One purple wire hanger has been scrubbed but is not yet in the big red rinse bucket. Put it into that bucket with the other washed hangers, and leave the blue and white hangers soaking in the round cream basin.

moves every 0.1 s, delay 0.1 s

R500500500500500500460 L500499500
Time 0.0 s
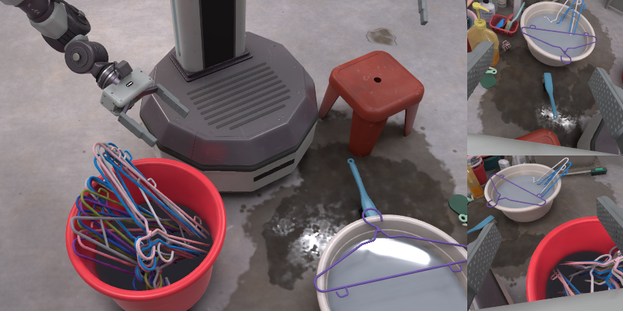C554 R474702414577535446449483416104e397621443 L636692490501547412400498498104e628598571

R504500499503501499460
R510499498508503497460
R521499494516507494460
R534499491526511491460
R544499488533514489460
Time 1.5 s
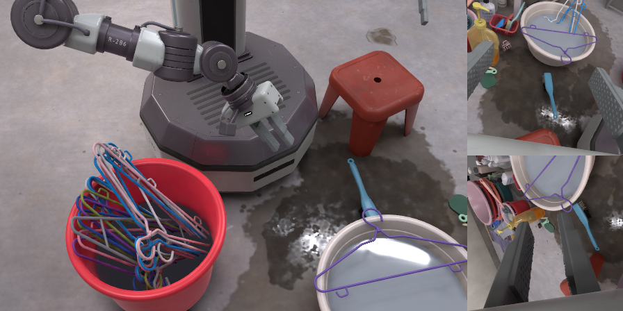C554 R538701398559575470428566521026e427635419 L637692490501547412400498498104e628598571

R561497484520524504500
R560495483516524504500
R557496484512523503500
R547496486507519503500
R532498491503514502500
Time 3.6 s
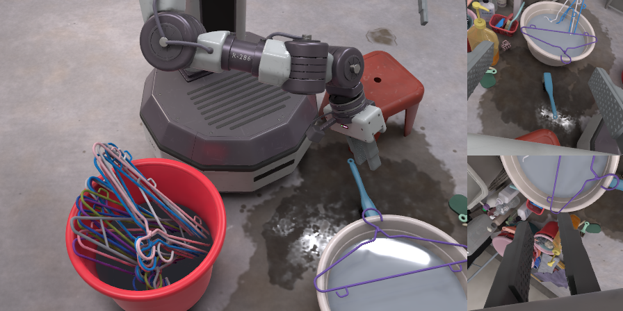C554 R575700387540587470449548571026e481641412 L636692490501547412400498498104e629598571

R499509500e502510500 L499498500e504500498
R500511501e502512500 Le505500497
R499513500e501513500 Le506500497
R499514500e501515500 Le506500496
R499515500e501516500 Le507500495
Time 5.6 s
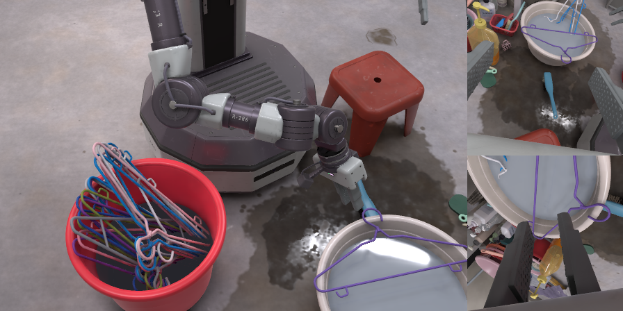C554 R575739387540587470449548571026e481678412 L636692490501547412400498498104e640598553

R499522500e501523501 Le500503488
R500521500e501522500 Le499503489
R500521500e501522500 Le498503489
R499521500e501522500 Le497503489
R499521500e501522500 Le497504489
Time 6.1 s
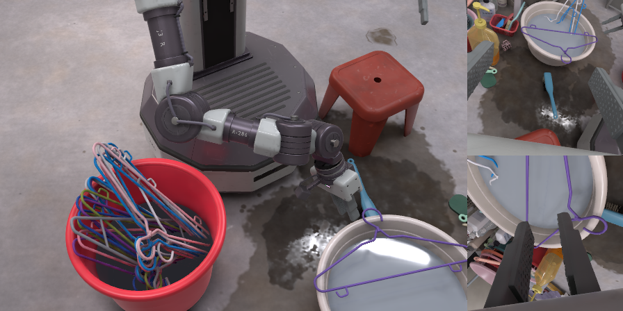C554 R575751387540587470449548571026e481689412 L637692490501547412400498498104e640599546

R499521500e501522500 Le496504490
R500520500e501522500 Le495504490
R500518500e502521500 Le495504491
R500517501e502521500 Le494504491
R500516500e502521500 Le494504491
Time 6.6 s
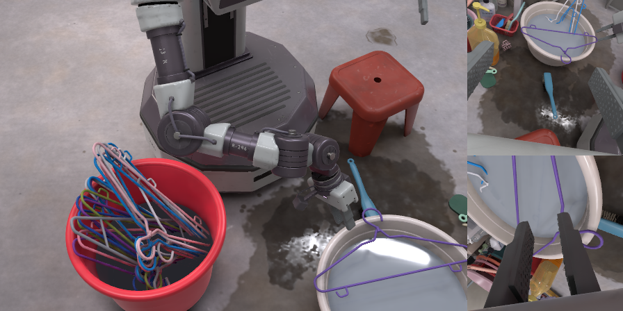C554 R575762387540587470449548571026e481701412 L636692490501547412400498498104e637600541

R500515500e501518500 Le494504493
R500513500e501515500 L499500500e495504494
R499512500e501512500 Le496503496
R499511500e501511500 Le496503496
R499510500e501510500 Le496503497
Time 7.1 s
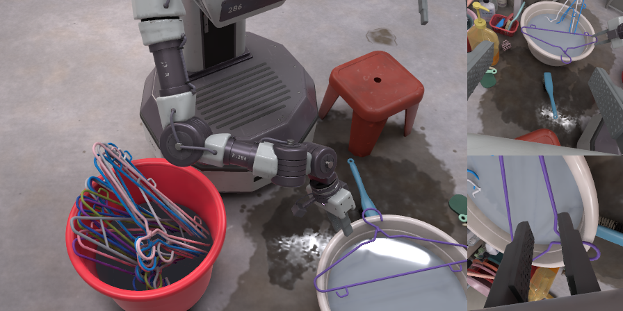C554 R575769387540587470449548571026e482709412 L637692490501547412400498498104e634602537

R500507501e501508500
R500505500e501506500
R500504500e501505500
R500503500
hold
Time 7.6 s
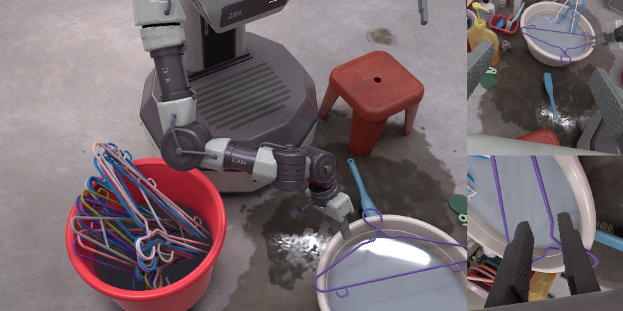C554 R575773387540587470449548571026e482713412 L636692490501547412400498498104e633602536

R500500500
L499500501
hold
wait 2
R501503499
R503509497
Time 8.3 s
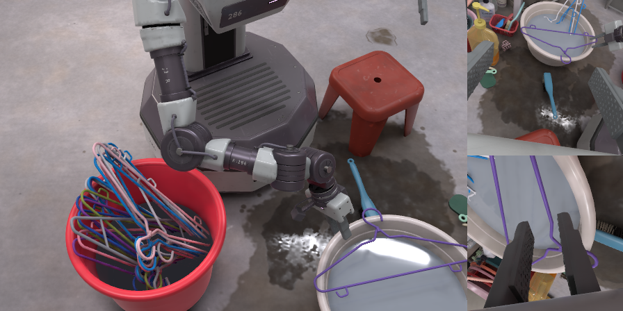C554 R575773387540587470449548571026e482714412 L636692490501547412400498498104e633602536

R507516495
R510521493
R511523491
R510523491
R509521492
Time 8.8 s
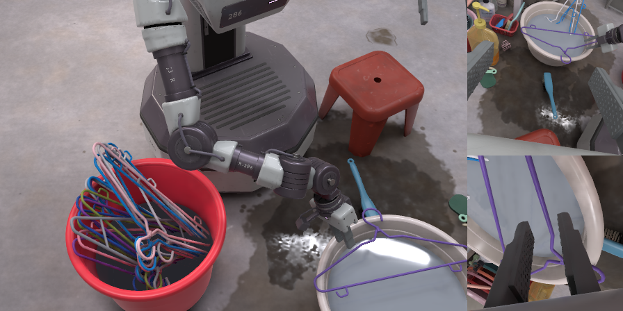C554 R579781384540587470449548571026e486713412 L636692490501547412400498498104e633602536

R508518493
R507515495
R505513496
R504509497
R502506498
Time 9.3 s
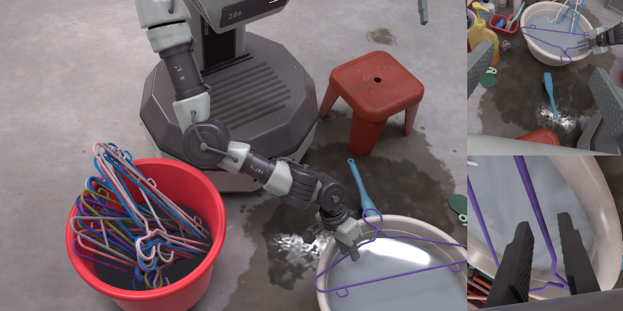C554 R583791381540587470449548571026e493712414 L636692490501547412400498498104e633602536

hold
R500500500
hold
R500499500500500500474
hold
hold
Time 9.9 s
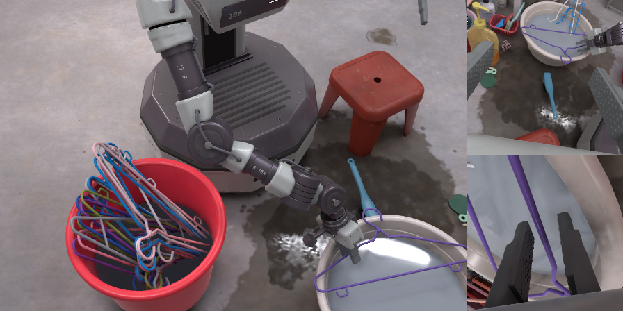C554 R584793380540587470449548571026e494712415 L636692490501547412400498498104e633602536

hold
hold
hold
hold
hold
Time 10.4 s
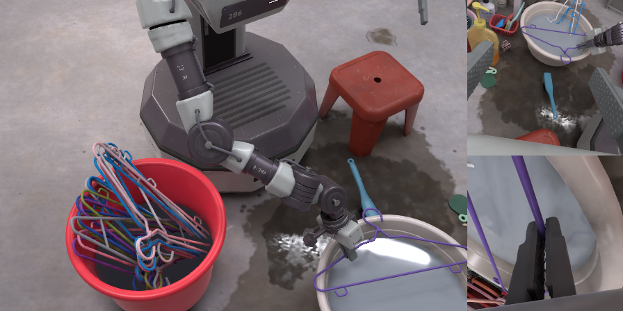C554 R584793380540587470449548571005e494712415 L636692490501547412400498498104e633602536

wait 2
R501494501
R502486502501500500500
R504471502502499499500
R504456499502498499500
R503444491499495499500
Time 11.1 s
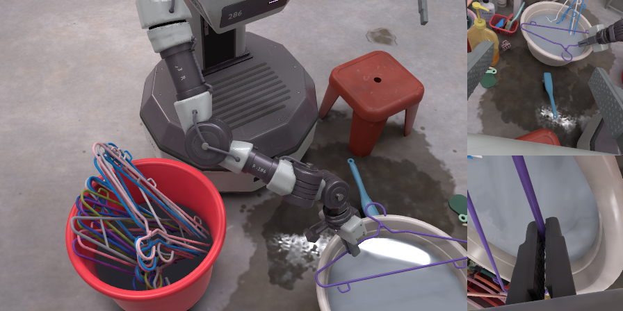C554 R585785381540587471448547571005e493711413 L636692490501547412400498498104e633602536

R499439482496492499500
R495439475493488499500
R491439470490486499500
R488441468488485500500
R484442467487484501500
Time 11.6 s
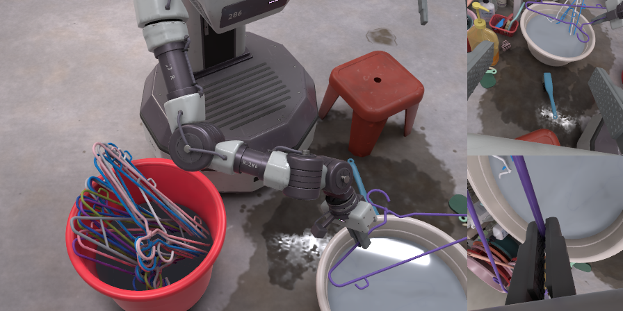C554 R584758372546584470439554558005e488702403 L636692490501547411400498498104e633602536

R481443468486483502500
R478444470485483502500
R475443471484482503500
R473444473483481504500
R470445475483481505500
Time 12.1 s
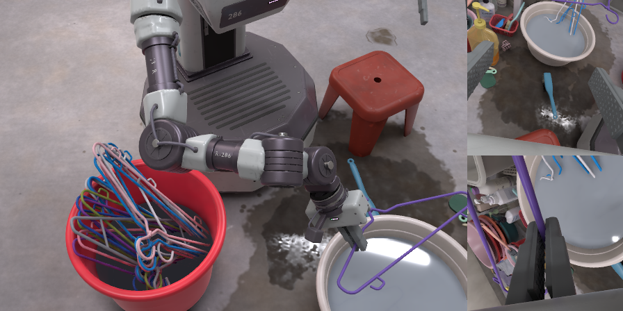C554 R573727355553576464424562518005e477688391 L636692490501547411400498498104e633602536

R469447479483481505500
R466447482482481505500
R465449485482481506500e463466491
R464453488482482507500e461462493
R463454490482482507500e460464497
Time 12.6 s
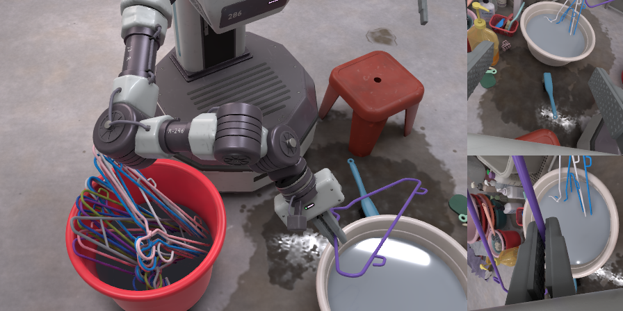C554 R556701345559570460419552472005e461672385 L636692490501547411400498498104e633602536

R462456494482482507500e458468502
R462458497482482507500e461470505
R462461501482482508500
R461464504482482508500
R461464506482482508500
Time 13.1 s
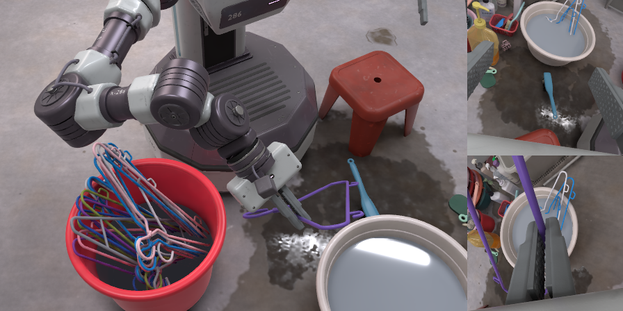C554 R539682343563565457427529438005e440656386 L636692490501547412400498498104e633603536

R461468508482483508500
R462470511482483508500
R462473514481483508500
R464476516482483509500
R465479518482483509500
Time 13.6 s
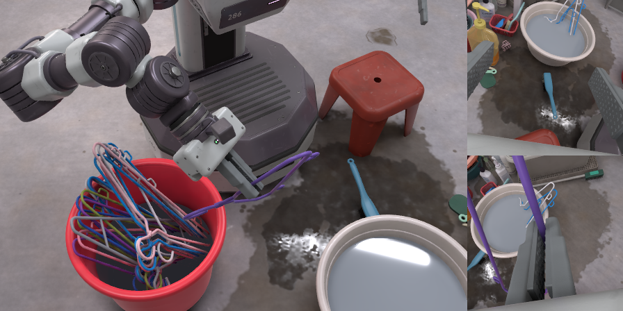C554 R518665349567560456451491413005e421649394 L636692490501547412400498498104e632602536

R467483519482483508500
R470488519483484507500
R478494516487488505500
R486498511492492504500
R494501505496496502500
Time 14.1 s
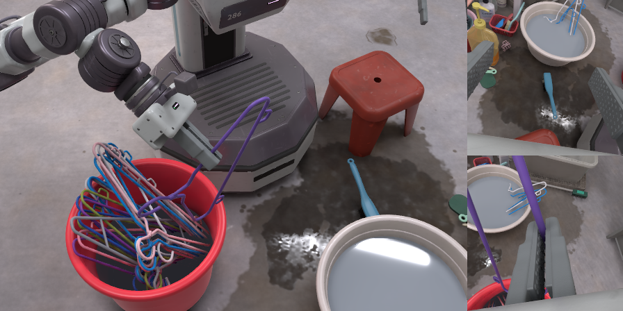C554 R503659357571556457477462411005e405646406 L636692490501547411400498498104e632602536

R498501502
hold
hold
hold
R499505501
R497512501
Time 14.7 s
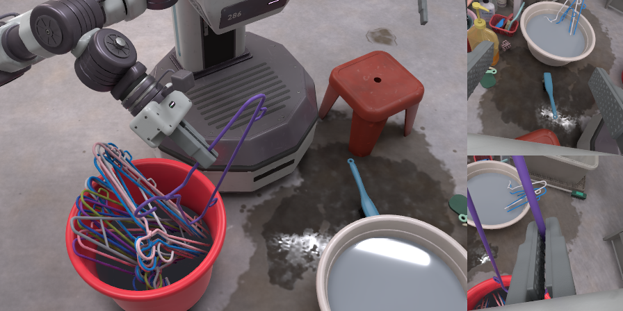C554 R502659358571556458479460411005e403646408 L636692490501547412400498498104e632602536

R495525501
R494536500501499500500
R494545501
R493548501
R492550501
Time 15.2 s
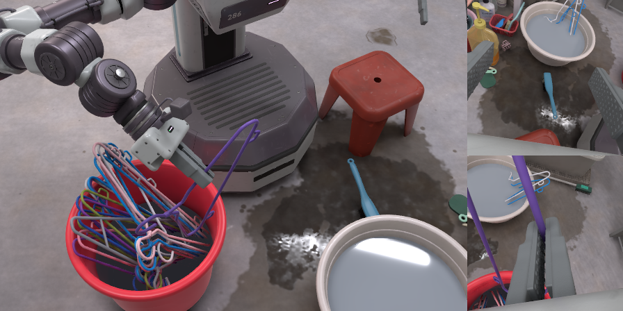C554 R501673358571557459480461410005e397648414 L636692490501547412400498498104e632602536

R491550501
R491549501
R492548501
R493548501
R492548501
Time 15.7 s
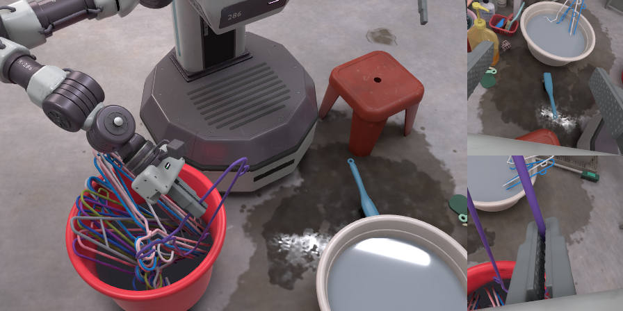C554 R496701358571557459480461410005e393649420 L636692490501547412400498498104e632602536

R492546501
R493546501
R493545500
R493542501
R494538502
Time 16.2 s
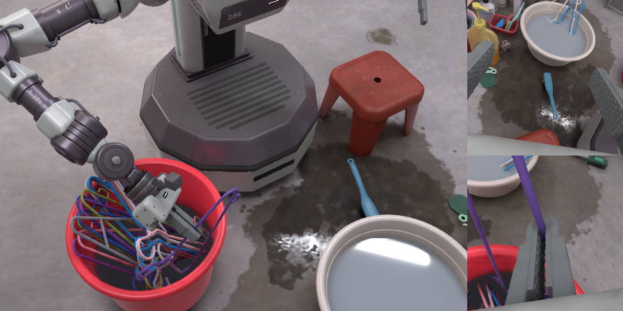C554 R493725358571557459480461410005e394655418 L636692490501547412400498498104e632602536

R494532503499500500500
R494528505
R494523507498500499500
R495519507498501498500
R495516507
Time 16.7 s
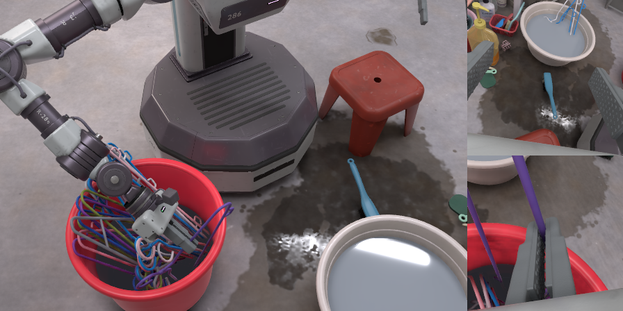C554 R490740360572555458480459411005e396661417 L636692490501547412400498498104e632602536

R496512505499500499500
R498507503499500500500
hold
hold
hold
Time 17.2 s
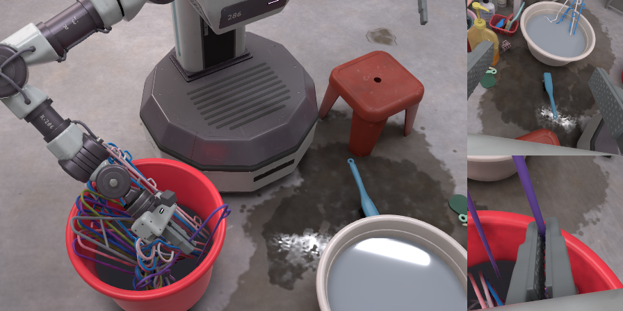C554 R489745362572554457479458412005e397664417 L636692490501547412400498498104e632602536

hold
hold
R500499500500500500528
hold
hold
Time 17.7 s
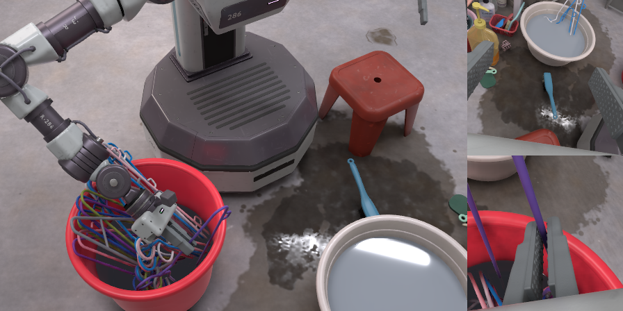C554 R489745362572554457479458412011e397664417 L636692490501547412400498498104e632602536

hold
hold
hold
R498498501
R495496503
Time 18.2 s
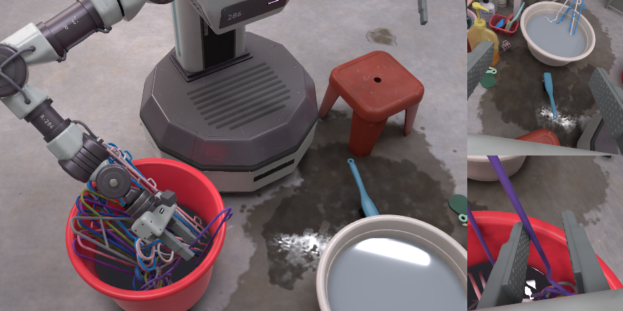C554 R489745362572554457479458412034e397664417 L636692490501547412400498498104e632602536

R489491507
R482486511
R476482514
R472479517
R472474517
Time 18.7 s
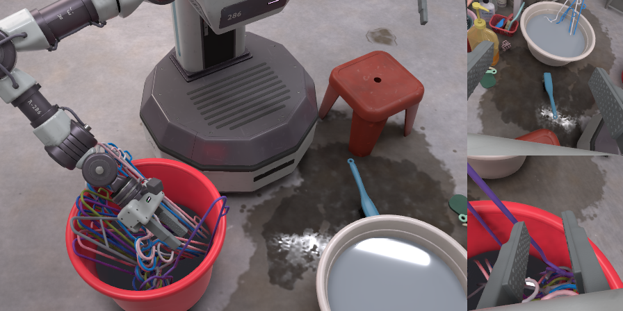C554 R481739367572554457479458412034e393657421 L636692490501547412400498498104e632602536

R474468516
R477463514e489463524
R481460512e490463527
R486463508e494468522
R491474506e498476514
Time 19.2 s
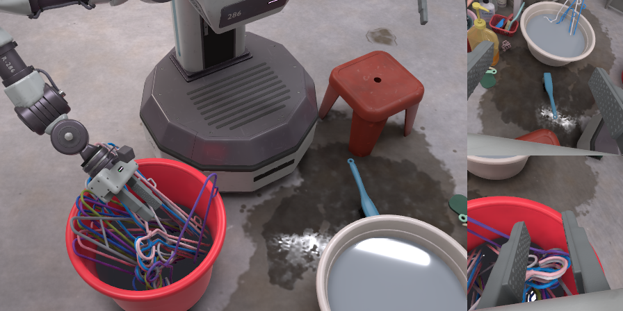C554 R469722374572554457479458412034e387637432 L636692490501547412400498498104e633602536

R495485503e498487510
R498493502e499496505
Re500499501
hold
hold
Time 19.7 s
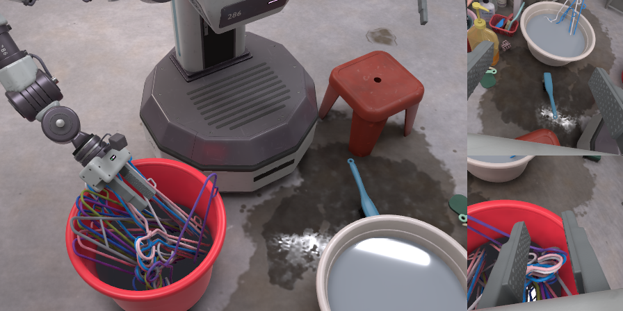C554 R467716375572554457479458412034e386630437 L636692490501547412400498498104e633602536

hold
hold
hold
hold
hold
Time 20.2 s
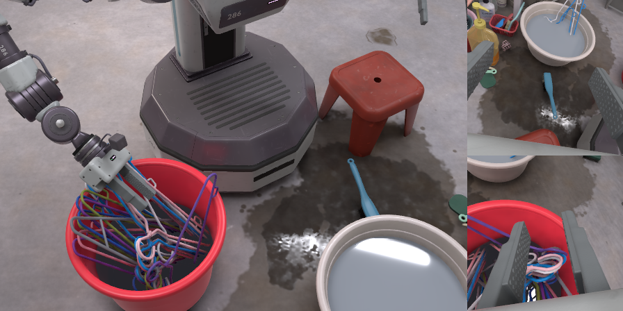C554 R467716375572554457479458412034e386630437 L636692490501547412400498498104e633602536

hold
hold
hold
hold
hold
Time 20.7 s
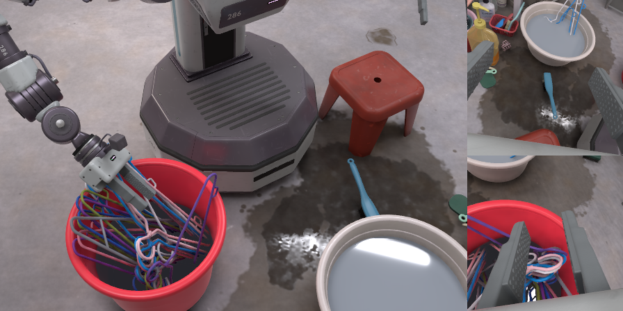C554 R467716375572554457479458412034e386630437 L636692490501547412400498498104e633602536

hold
hold
hold
hold
hold
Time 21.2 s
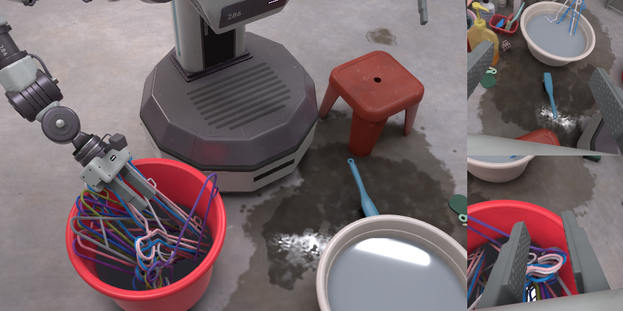C554 R467716375572554457479458412034e386630437 L636692490501547412400498498104e633602536

done
